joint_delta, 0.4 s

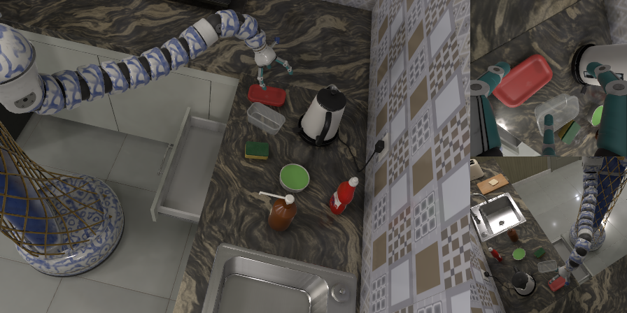R joints -12 26 6 9 -19 -30 102, 1041 -275 1036, 37 -37 -85, -31 -91 26, 128, tips 0 -73 146, 62 36 147, -62 36 147. Torso joints 599. Camera 173 -1107 2254, 35 40 -85, 84 -54 9

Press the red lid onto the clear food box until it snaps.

R500500500499500500501500t500500500i500500500m500500500 T452
